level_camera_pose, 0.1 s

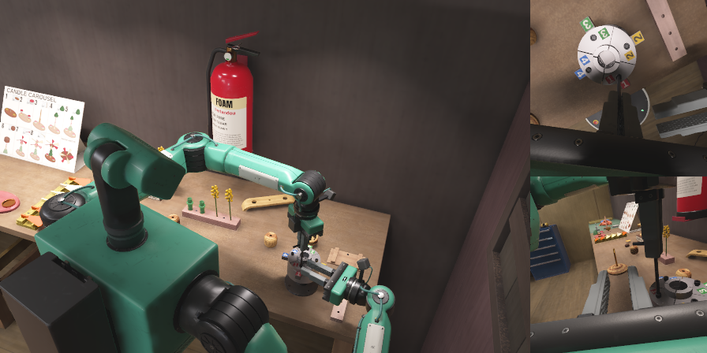R 144 897 835, -84 0 55, 55 -1 84, 24. L 132 882 907, 0 100 0, 48 0 -88, 4. Base. Camera 1085, 2 58 82, 100 -3 0
R536724459416500555555499584024 L533721477500600500548500412004 B500500500

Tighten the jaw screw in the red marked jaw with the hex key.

L533721477500600500500500400000
